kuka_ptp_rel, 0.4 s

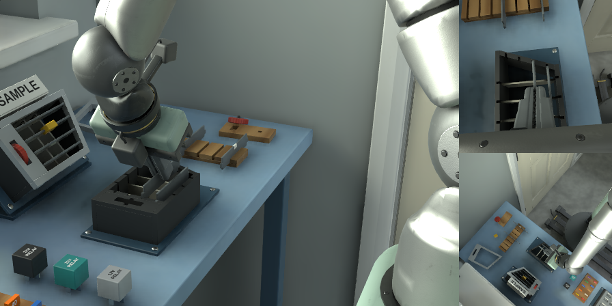R joints 28 32 24 125 105 -49 148, 450 -177 71, 3 -57 -82, -100 1 -4, 2. Torso joints 503. Base. Camera 40 609 487, 34 -85 -41, -93 -38 2

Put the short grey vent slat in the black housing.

PTP_REL {A1 -0.60, A2 1.07, A3 -0.11, A4 -1.39, A5 1.26, A6 -1.99, A7 -1.86}
GRIP(0.0)
